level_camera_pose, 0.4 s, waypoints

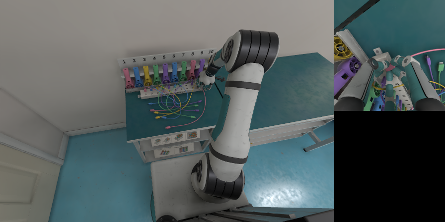R 243 701 686, -9 97 22, -92 0 -39, 13, tips 0 -13 146, 19 -7 146, 8 13 146, -8 13 146, -22 -8 145. Base. Head -10 56. Camera 756, 0 83 56, 100 0 0
R561675421491597522408500461013t500500500i500500500m500500500r500500500l500500500 B500500500 E500500

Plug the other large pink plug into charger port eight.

R561677423490597522408500461000t500513492i480508488m489482488r511483487l517506490
